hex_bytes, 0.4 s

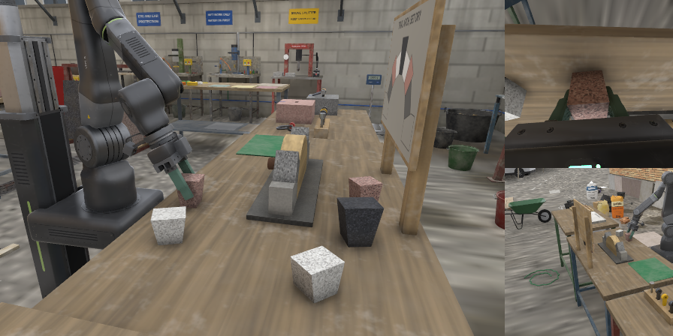R -140 298 720, 45 89 -6, 12 0 99, 50. Base. Camera 333, 0 32 95, 100 -1 0

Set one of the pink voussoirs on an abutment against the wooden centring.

76C7FE73182882083BA37800800800
